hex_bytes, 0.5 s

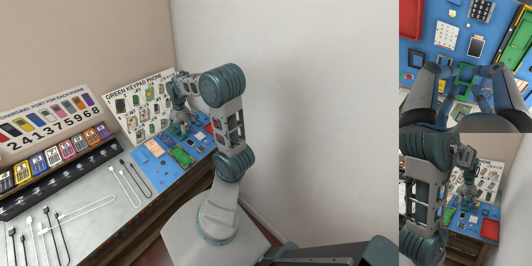R -98 606 551, 0 100 -1, -96 0 -29, 45, tips 0 -32 157, 32 0 157, 0 32 157, -32 0 157. Base. Camera 666, 0 76 65, 100 0 0

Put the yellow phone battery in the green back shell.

42E71189B80980AB58B86800800800800800800800800800800800800800800800
